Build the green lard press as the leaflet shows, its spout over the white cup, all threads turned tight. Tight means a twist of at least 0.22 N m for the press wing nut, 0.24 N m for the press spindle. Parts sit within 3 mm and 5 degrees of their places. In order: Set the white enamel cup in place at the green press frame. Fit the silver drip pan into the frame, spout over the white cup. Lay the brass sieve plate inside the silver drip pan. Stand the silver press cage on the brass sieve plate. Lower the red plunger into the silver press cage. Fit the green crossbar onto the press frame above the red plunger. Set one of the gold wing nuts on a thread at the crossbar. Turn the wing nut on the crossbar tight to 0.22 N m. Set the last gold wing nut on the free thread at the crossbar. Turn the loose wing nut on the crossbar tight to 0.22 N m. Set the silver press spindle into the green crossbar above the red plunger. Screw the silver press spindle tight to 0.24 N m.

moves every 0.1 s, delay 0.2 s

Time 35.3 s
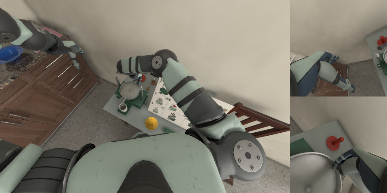C564 R482657355496596472544527586000t513534604i518543605m503542605r491535601e516564312 L423587340500600500514500401081t513510603i518411604m503411605r489410602e391529259 E492564

R501500498500499501500
R502502498501498503500
R502504499501497505500
R502504499501496505500
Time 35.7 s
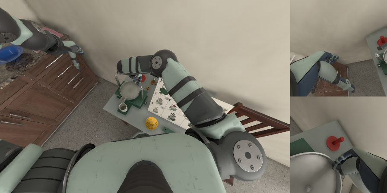C564 R482658355495596472543527586000t513534604i518543605m503542605r491535601e516565312 L423587340500600500514500401081t513510603i518411604m503411605r489410602e391529259 E492564

R502504498501496504500
R502504498501498503500
R501504499500499502500
R501504499
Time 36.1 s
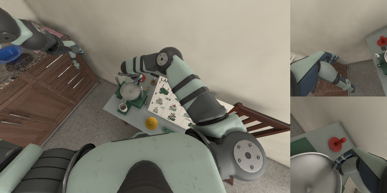C564 R482660355491596474537527589000t513534604i518543605m503542605r491535601e520564314 L423587340500600500514500401081t513510603i518411604m503411605r489410602e391529259 E492564

R501504499
R501504499m501486491r499500500
R501504499
R502503498
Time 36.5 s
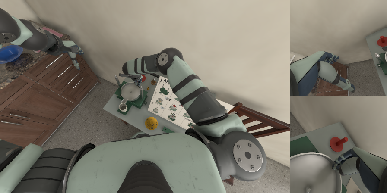C564 R483663355490596474536527589000t513534604i518543605m503542605r491535601e521565314 L423587340500600500514500401081t513510603i518411604m503411605r489410602e391529259 E492564

R502501498r501498499
hold
hold
hold
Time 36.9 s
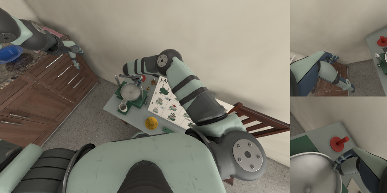C564 R483664355490596474536527589000t514534604i518543605m504542605r490535601e520566314 L423587340500600500514500401081t513510603i518411604m503411605r489410602e391529259 E492564

Li501500500r500507501
Lm501500500r500532497
Li502500500m502500500r501553476
Lr502548460
Lr502525458
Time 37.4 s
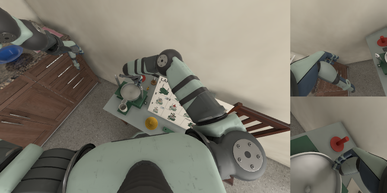C564 R483664355490596474536527589000t514534604i518543605m504542605r491535600e520566315 L423587340500600500514500401081t513510603i518411604m504411605r489420603e391529259 E492564

Lr501506474
hold
Lr500500496
R501502498500500500500t500520491i499489495m500493496 Lt500497501i500506501m500503500
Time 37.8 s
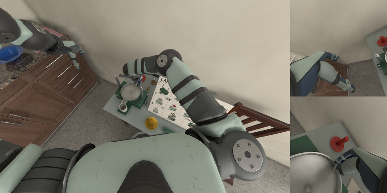C564 R483664355490596474536527589000t514534604i518543605m504542605r491535600e520566315 L423587340500600500514500401081t513510603i520411604m505411605r492467559e391529259 E492564

Rt500501500i500499500m500499500r500499500 Lt500493501i500510501m500507500
Rt500499500i500501500m500501500r500501500 Lt500490501i500512501m500510500
Lt500489500i500511500m500511500
R501500499t500500499i500501499m500502500r500502500 L505503497500501500500t500489500i500510500m500511500
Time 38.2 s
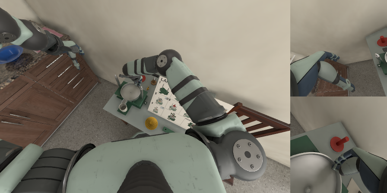C564 R482664356490596475536527589000t514533604i518543605m504541604r491534600e520566315 L423587340500600500514500401081t513509604i520415605m505412605r492467555e391529259 E492564

Rt500500499m500502500r500502500 L512508492500503500500t500489500i500505500m500511500
R501493499t500496499i500505499m500506500r500506500 L521516487500506500500t500494500i500504500m500505500
R502485499t499492500i500509500m500510500r499513501 L530524481500509500500t500495500i500503500m500505500
R506477500501500500500t499493501i500509501 L537530477500512500500t500495500m500502500
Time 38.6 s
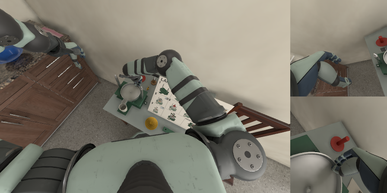C564 R482664355490596474536528589001t514531604i518545605m504543605r491536600e520567314 L425589339500600500512500401054t513495604i520429606m505427605r492467555e391530259 E492564

R513472502502500500500t499497501i500505501m500506501r499513502 L542535474500516500500t501481497i500509499m500509498r500499498
R525470505503500499500 L545538473500520501500t500499500i500501500m500502500r500499500
R537469508505500498500 L547539472500522500500
R547471511506500497500r500502500e536475504 L547540472500523500500m500497501r500500501e504516525
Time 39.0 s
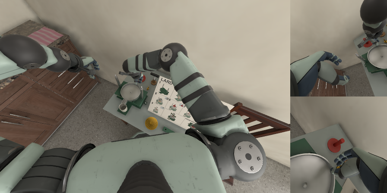C564 R484658356490596475536527589016t513524604i518554605m504552605r490547601e524559315 L437600331500600500498500400045t513489604i520432605m505431605r492467555e391532262 E492564

R552474512507500497500 L546539473500524500500e507520529
R555477513508500497500 L546539473500525500500
R556478514508500497500 L545539472500526500500
R553480513507500497500 L545539471500526500500
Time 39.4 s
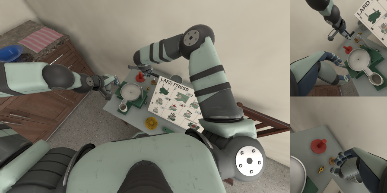C564 R503644361494599484537517591016t513525604i518554605m504554605r490554602e538547316 L459619318500600500461500408043t513488604i520433605m505433605r492466555e393537272 E492564

R548482511506500498500 L545539472500525500500
R542484510505501498500 L545539472500525500500
R536487509504501498500 L545540472500524500500e528543533
R528489507503500499500 L544540472500523500500e531547529
